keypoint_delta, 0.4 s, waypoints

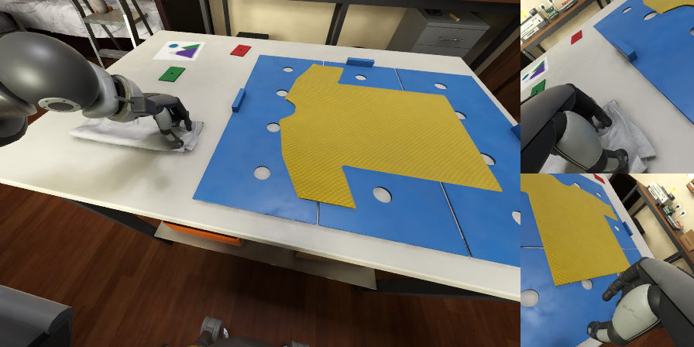R 509 141 108, 0 100 0, -40 0 92, 17, tips 12 18 105, 13 60 105, 5 37 62, -8 34 55, -18 33 50. L -167 271 280, 15 99 -3, -18 0 -98, 20, tips 13 -17 104, 13 -61 105, 5 -37 62, -8 -34 55, -18 -33 50. Head 12 57. Camera 1084, 0 84 55, 100 0 0

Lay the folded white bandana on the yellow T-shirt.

R500500501t500499500i500500500m500500500r500500500l500500500 L500505500503499519496500480t500495500i500508500m500500499r500500500l500500500
